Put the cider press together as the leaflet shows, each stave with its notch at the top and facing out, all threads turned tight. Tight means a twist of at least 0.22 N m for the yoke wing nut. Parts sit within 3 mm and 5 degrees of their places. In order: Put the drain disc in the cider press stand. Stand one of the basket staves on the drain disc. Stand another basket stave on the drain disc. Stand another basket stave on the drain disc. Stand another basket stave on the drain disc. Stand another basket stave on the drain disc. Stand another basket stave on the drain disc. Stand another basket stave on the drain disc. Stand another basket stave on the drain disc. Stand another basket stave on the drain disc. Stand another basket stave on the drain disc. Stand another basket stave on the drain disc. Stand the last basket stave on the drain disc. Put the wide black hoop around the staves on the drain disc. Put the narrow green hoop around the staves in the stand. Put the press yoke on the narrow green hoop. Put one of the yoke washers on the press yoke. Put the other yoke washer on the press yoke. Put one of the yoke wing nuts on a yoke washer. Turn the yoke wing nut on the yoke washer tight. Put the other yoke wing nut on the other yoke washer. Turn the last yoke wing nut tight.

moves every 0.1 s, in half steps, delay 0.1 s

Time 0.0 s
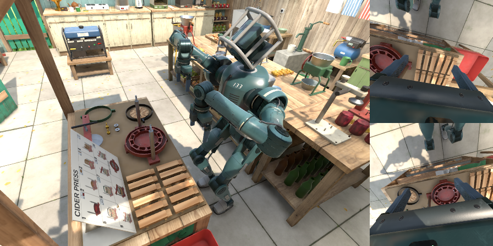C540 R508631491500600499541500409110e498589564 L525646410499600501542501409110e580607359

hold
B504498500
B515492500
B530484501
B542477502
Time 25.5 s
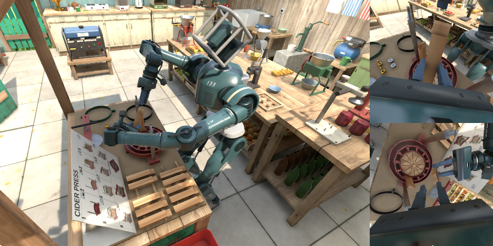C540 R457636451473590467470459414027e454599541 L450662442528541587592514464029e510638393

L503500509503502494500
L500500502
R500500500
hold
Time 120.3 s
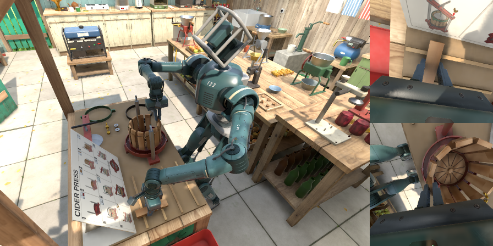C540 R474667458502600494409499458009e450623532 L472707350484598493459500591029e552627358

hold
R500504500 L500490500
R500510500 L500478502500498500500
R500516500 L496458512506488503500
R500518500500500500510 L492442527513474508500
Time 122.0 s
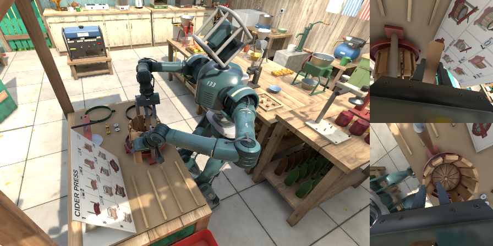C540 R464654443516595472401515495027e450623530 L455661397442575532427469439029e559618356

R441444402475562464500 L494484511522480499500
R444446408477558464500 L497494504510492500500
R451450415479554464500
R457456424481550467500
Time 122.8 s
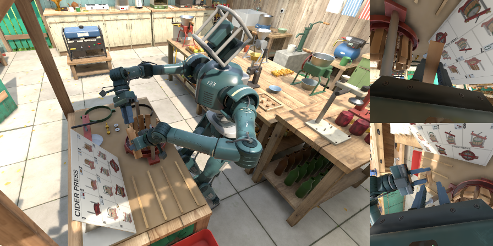C540 R448637414524574437432559543027e452623516 L455659398440572534432477430029e559617356

hold
hold
R500502500
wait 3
R503504496
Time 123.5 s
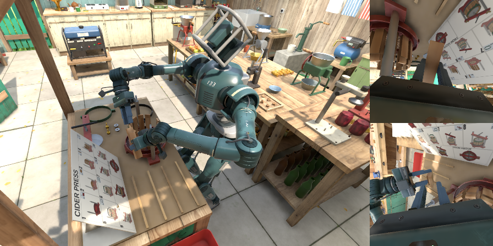C540 R447637414524573436433560543027e452624516 L455659398440572534432477430029e559617356

R504510490
R505518483
R507522479
R508524477
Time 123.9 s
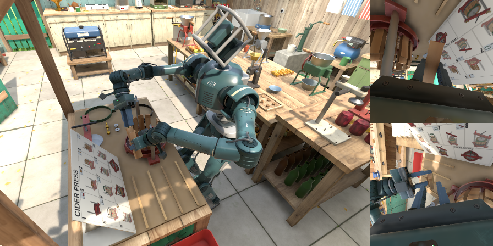C540 R449640411524573436433560543027e453625514 L455659398440572534432477430029e559617356

R507522481
R504514488
R503506494
hold
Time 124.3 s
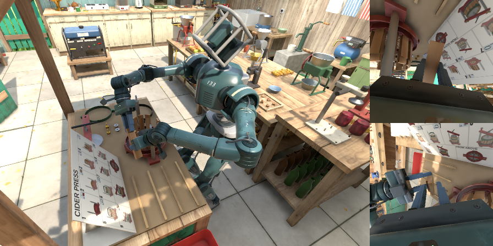C540 R449643408524573436433560543027e454626512 L454659398440572534432477430029e559617356

hold
R500500500500502500473
hold
hold
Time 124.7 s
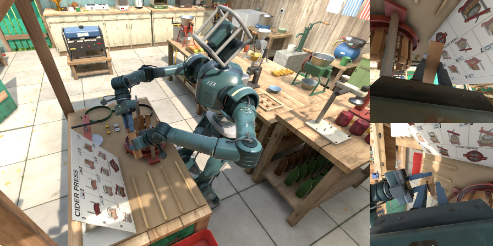C540 R450644408523573436433560544010e454626512 L455659398440572534432477430029e559617356

hold
hold
hold
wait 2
L500500500500500500510
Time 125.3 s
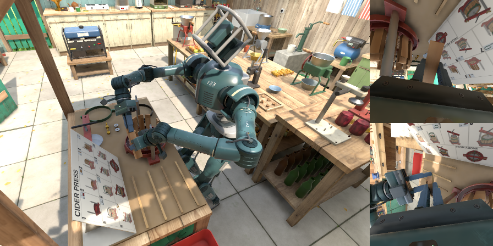C540 R450644408524573436433560544009e453626512 L454659398439572534433476430029e560617356

L500500500500500500509
hold
hold
R498498500498500500500 L504496499
R496498499498502502500 L511488496
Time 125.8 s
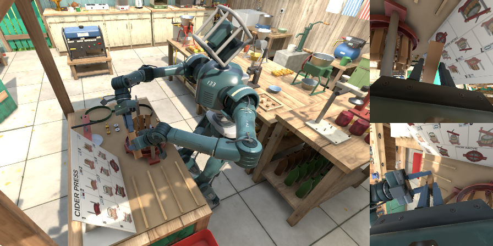C540 R449643408524573436433560544009e453626512 L455658398439572534433476430038e560617356

R486488498493508507500 L518480491491508503500
R470470495483516518500 L526474488477524504500
R444444495473524530500 L532478489460544508500
R427420501469528540500 L534482491445562514500
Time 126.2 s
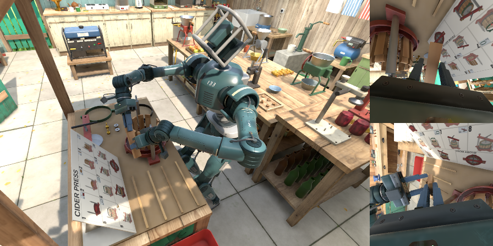C540 R443638407508567426430556544009e452625517 L460654396442575532423464447038e563616355

R431406515473524544500 L534486491437576516500
R441404537482518550500 L536488491433582516500
R468422564492508549500e495454570 L535486493435584516500e512486500
R498450587504498549500 L538486492437584514500e514486500
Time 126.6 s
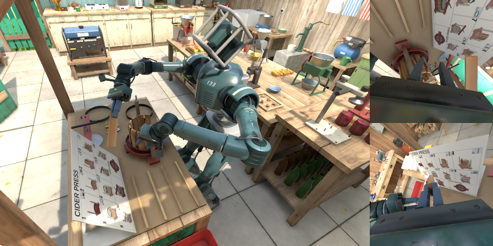C540 R432620412478554419421540547009e450616529 L466651394449582526417445509038e566614355

R529486600517488545500 L540486490438586510500e512490500
R551520601530480541500 L542484490440588509500e512492500
R564548597538470538500 L542484490442590507500e514490500
R571562592545460535500 L542484490444592505500e514490500
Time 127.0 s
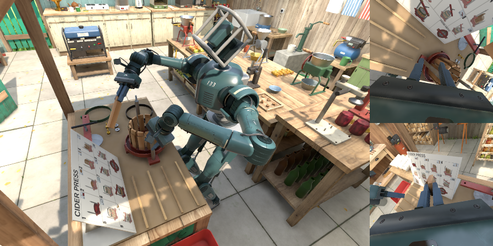C540 R441621436468558425408499539009e452612548 L476647392457589517457464583038e569612355

R571574586552452530500 L542484490447594504500e514492500
R569580578557446525500 L542482490449594502500
R566582569558440519500 L544482489449594500500
R559582562557436513500 L544482489450596496500
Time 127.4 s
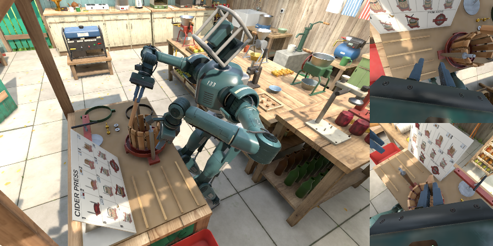C540 R454635451478576439404474502009e454611556 L484644390463593509516496599038e572610355

R552578553554436506500 L542480488452596495500
R544574543548438502500 L542480488455596493500
R533564536543442499500 L542480488459592491500e516488502
R522554526535448495500 L538482490461586490500
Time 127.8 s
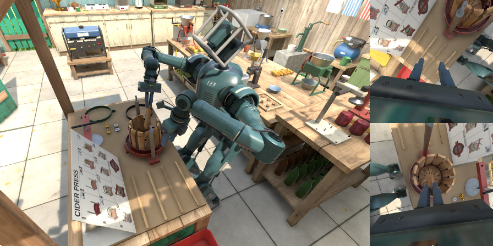C540 R464651461496594465416478450009e452613552 L494640388470595499575524561038e575609356

R517548519531454495500 L534484491465580488500
R514542516527460494500 L527486494470572487500
R508530511521470495500 L519490495477556490500
R505520509513480496500 L512494498485540494500
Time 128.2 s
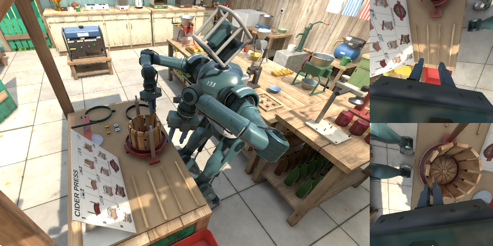C540 R467661465507599488437495423009e451616545 L501637386475596491596526505038e576608356

R501510504506490499500 L507498497493522495500
L502498498496508497500
R500500500
hold
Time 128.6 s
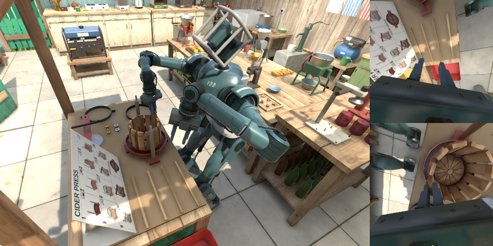C540 R468663466509599493442499419009e451616544 L502636385476596489597523490038e576608356

hold
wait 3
R500502500498500498500
R500504498
R500506498495500495500
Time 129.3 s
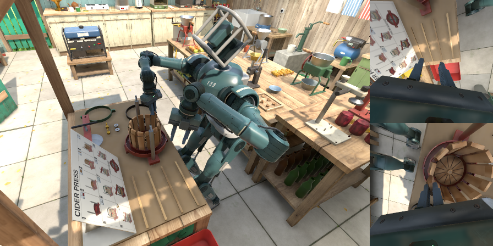C540 R468663466510599492442499419009e451617544 L502636386476596489597523490038e576608356

R500506498493500493500
R500508500495500493500
R500510500499498496500
R500512500
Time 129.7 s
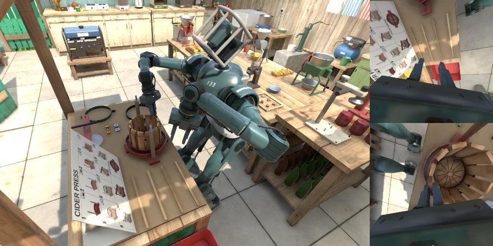C540 R468665466514598488442499418009e451619546 L502636386476596489597523490038e576608356

R500514500500500498500
hold
R500504500
hold
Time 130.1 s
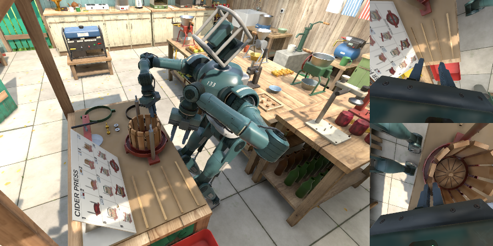C540 R467667466515598489442499418009e451620546 L502636386476596489597523490038e576608356

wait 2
R500504500
R500510500
R500516500
R500518500500500500510
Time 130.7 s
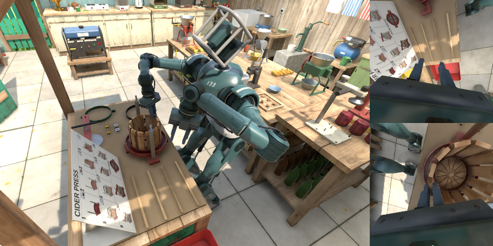C540 R467669466515598489442499418010e451621546 L502636386476596489597523490038e576608356

R500516500
R500510500
hold
R500498500
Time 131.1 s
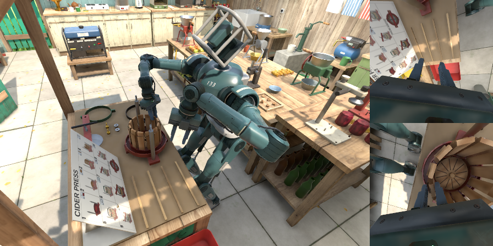C540 R467671466515598489442499418019e451622546 L502636386476596489597523490038e576608356

R500492500
R500482500
R498462502
R498444502
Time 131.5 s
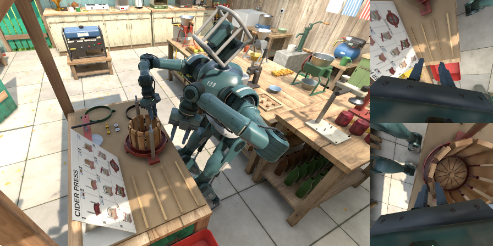C540 R467665466515598489442499418019e451620546 L502636386476596489597523490038e576608356

R498440502
R500450500500500500526e502470498
R500468500
R500486500
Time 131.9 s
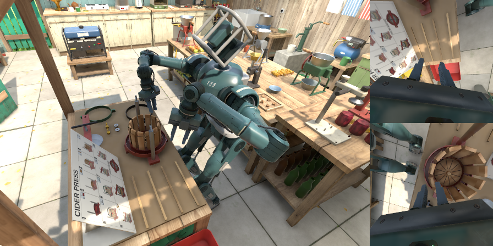C540 R467656466515598488442499418030e451615546 L502636386476596489597523490038e576608356

R500496500
hold
hold
hold
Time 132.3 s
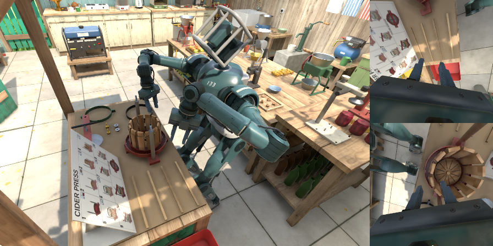C540 R467656466515598488442499418045e451615546 L502636386476596489597523490038e576608356

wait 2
B499499503
B498495510
B496489521
L500500502 B494483533
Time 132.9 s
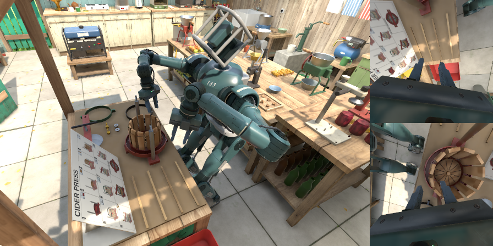C540 R468656465515598489445499417045e449615545 L505636386476596489597523493038e580608359

B492478544
B491474553
B491470560
B490466566
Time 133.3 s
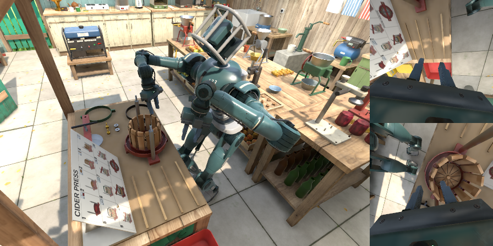C540 R471656463517598491458499409045e441615538 L519636390478596485597523508038e598608374

B489464570
B488463574
R500500500 B489462575
B489463572
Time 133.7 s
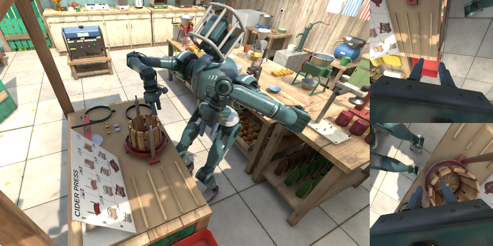C540 R475656460518598495476499403045e430615527 L537636398481596481594523526038e619608401

B490465568
B490468563
B491471558
B492476549
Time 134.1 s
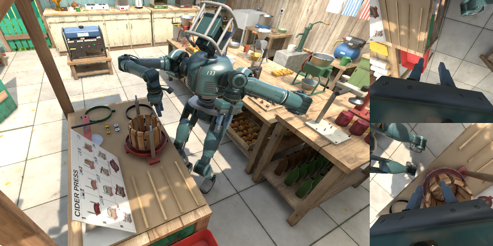C540 R480656458519598499498499400045e422615515 L554636411486596477586523546038e633608428

B494481540
B495486529
B497491518
hold
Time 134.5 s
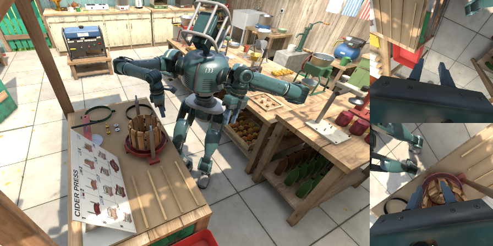C540 R483656457519598500507499400045e420615509 L560636417488596476581523553038e637608441

hold
hold
hold
hold
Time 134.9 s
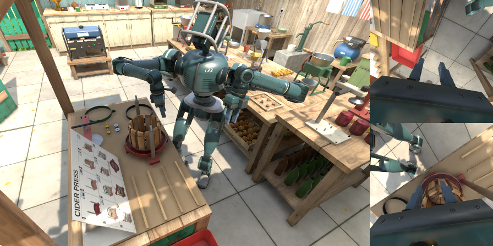C540 R483656457519598501507499400045e420615509 L561636417488596476581523554038e637608441

R491490509503506496483 L488510510502500500490
R477480521505514493500 L472522522504498503500
R455472543507522491500 L449538539505496505500
R437468563508528489500 L431552554507496505500
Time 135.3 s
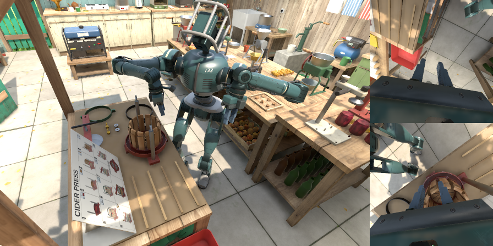C540 R479653460522597502501501400028e416615515 L557639420487597478580523555028e634608439

R428478582508532489500 L419560566509498506500
R425494593509532491500 L416562572509496506500e433494461
R428510598509530495500 L416560572509496506500e421494461
R432520599509528497500 L416558572511496506500e411500462
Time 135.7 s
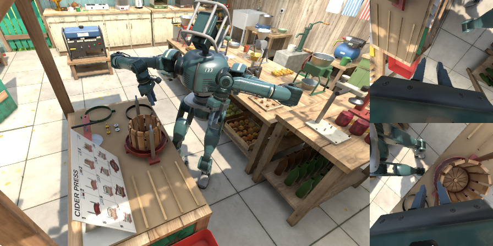C540 R462650481530595501475508403028e408618542 L537654436484597485578522559028e620607431

R435532601509528497500 L414558573511496506500e402504464
R438540600506528499500 L413558575511496506500
R438544600506528503500 L413556577511496506500
R440548598506530503500 L413556577513496506500
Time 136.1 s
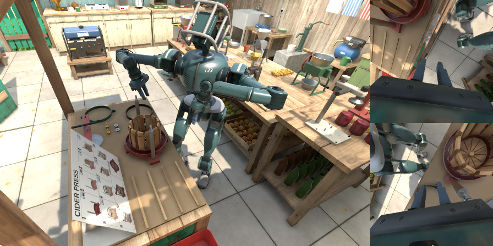C540 R449658502530595498456512411028e411622573 L518666452481598492575520563028e597609424

R444554597503530505500 L413554577513496506500
R444558597503530507500 L413554577513496506500
R447562595501532506500e585508615 L415552578515496504500e393534511
R449564593501532506500e591506601 L415552578515494504500
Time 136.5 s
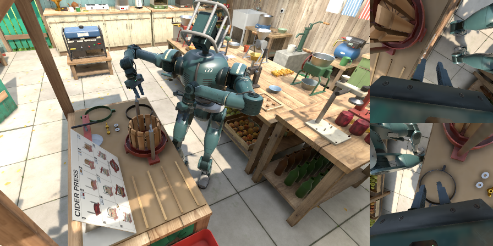C540 R437671523526596493436512424028e427624601 L500678470478597502572515567028e572617424

R451566590499532508500e592500583 L415550578515494504500
R454568586498532510500e592496571 L417550578517496505500
R457566578498532512500e582498555 L421546575517496505500
R463564569496530512500e572500542 L429546568515494504500
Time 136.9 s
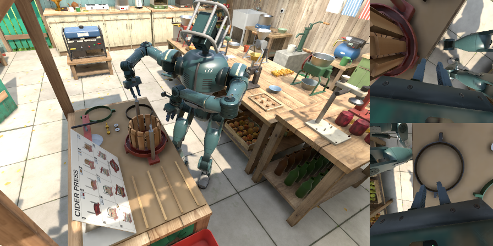C540 R427685541518597486419507442028e447624617 L482689487475596514570508571028e553627431

R469558554494526509500e556500529 L438542557515494504500
R477552541494524509500e543504521 L448540548516496502500
R486536524497518508500e526506512 L462532533512496502500
R494520511499510504500e515506506 L479520517508498501500e491514509
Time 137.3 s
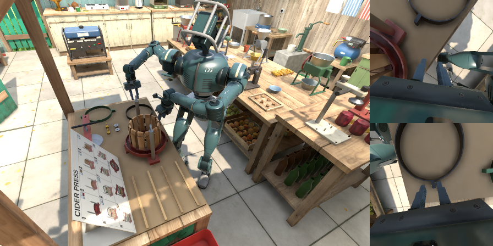C540 R422696550509598480410499457028e457624621 L471697498473594523567501574028e543635437

R497508506500504502500e506502503 L491510505e497508504
Le500506502
L500500500
hold
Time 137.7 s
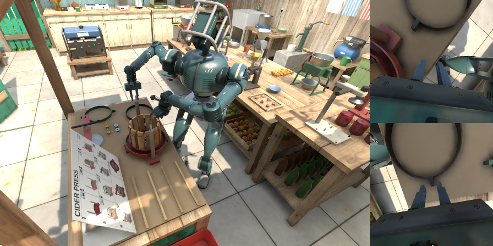C540 R421697551508598480409499458028e458624622 L470698499473593524567500574028e543637438

hold
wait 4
R498500498
hold
hold
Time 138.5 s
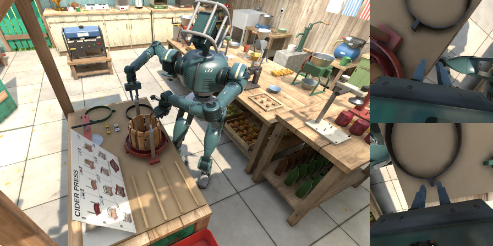C540 R421697550508598480409499458028e457624622 L470698499473593524567500574028e543637438

hold
R500508500
R498518498
R499530496
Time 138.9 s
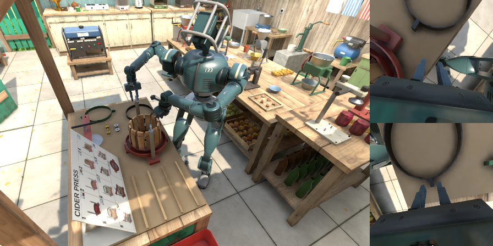C540 R421700550508598480409499458028e456625621 L470698499473593524567500574028e543637438

R499540496
R499540496e485510494
R500532498e489516492
R500520498
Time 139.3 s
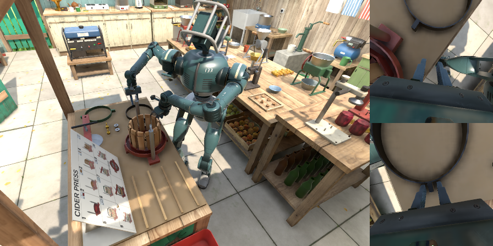C540 R421708549508598480409499458028e453627620 L470698499473593524567500574028e543637438

hold
R500502500
R500502500500500500472
hold
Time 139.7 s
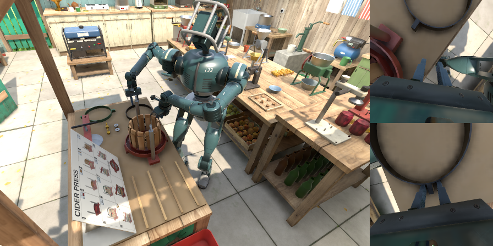C540 R421708549508598480409499458026e453627620 L470698499473593524567500574028e543636438

hold
hold
hold
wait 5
R499500496500498500500
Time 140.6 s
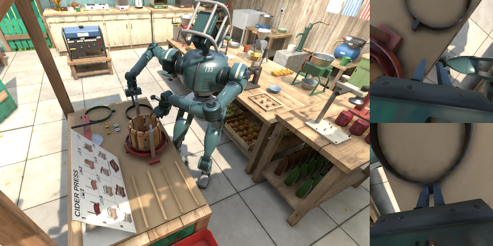C540 R421708549508598480409499458012e453627620 L470698499473593524567500574028e543636438

R502498490500492500500
R508498473500478500500
R519496454498464500500 L500500500
R532496440498454500500e448504472
